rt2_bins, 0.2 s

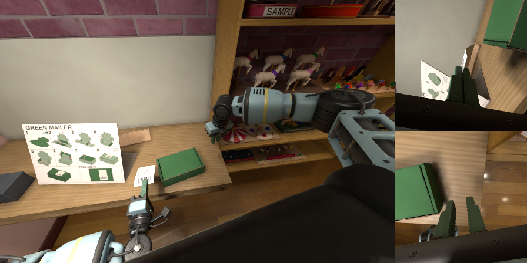R 523 -247 170, 14 1 -99, 11 -99 0, 19. L 416 94 137, 99 -8 -6, -6 1 -100, 0. Base. Camera 116 -25 633, 71 -23 -67, -30 -95 0

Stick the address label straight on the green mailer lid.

0 129 132 128 128 128 128 212 142 84 126 127 128 140 255 128 128 128
